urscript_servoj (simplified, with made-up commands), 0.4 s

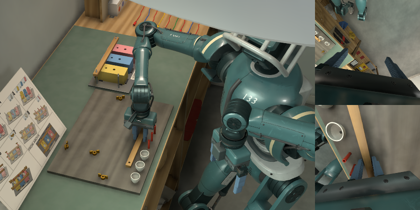R joints 77 61 -94 125 -104 81 15, 353 -232 29, 0 0 -100, 76 -64 0, 27. L joints -10 129 39 116 -45 92 -136, 323 263 345, 0 0 -100, 0 100 0, 110. Torso joints 402. Base. Camera 879 947 1336, -34 -67 -66, -91 42 4
right: servoj([1.3432, 1.0681, -1.6405, 2.1838, -1.8170, 1.4212, 0.2689])
right: rq_move(193)
left: servoj([-0.1683, 2.2512, 0.6798, 2.0302, -0.7780, 1.6108, -2.3668])
left: rq_move(0)
set_torso([0.402])
set_base([0.000, 0.000, 0.0000])

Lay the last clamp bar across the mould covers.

right: servoj([1.3461, 1.0690, -1.6385, 2.1855, -1.8134, 1.4242, 0.2690])
right: rq_move(255)
